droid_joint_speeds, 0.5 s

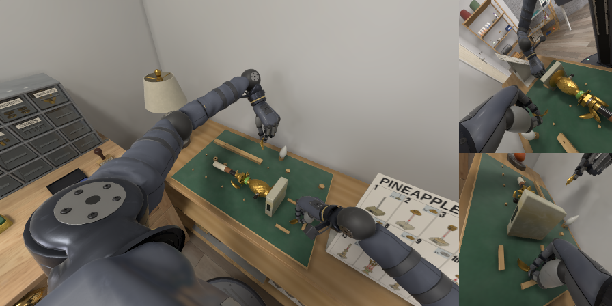R joints 53 30 -78 106 47 -56 19, 467 9 27, 0 -1 -100, 56 83 -1, 0, tips 15 38 124, 17 52 126, 6 43 71, -10 40 64, -21 40 58. L joints 71 40 -54 62 106 -98 -83, 585 258 195, 3 -6 -100, 25 97 -5, 0, tips 14 -39 125, 16 -55 126, 7 -43 71, -10 -40 64, -21 -40 58. Torso joints 659. Base. Camera 113 51 612, 55 44 -71, 63 -78 0

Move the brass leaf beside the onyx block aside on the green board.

[0.00, 0.00, 0.00, 0.00, 0.00, 0.00, 0.00, 0.93, 0.000, -0.004, 0.000, -0.002, 0.007, -0.001, 0.000, 0.000, 0.002, 0.000, 0.000, 0.000, 0.000, -0.002, 0.002, 0.00, 0.00, 0.00, 0.00, 0.00, 0.00, 0.00, 1.00, 0.000, 0.000, 0.000, 0.000, 0.000, 0.000, 0.000, 0.000, 0.000, 0.000, 0.000, 0.000, 0.000, 0.000, 0.000, 0.000, 0.000, 0.000, 0.000]
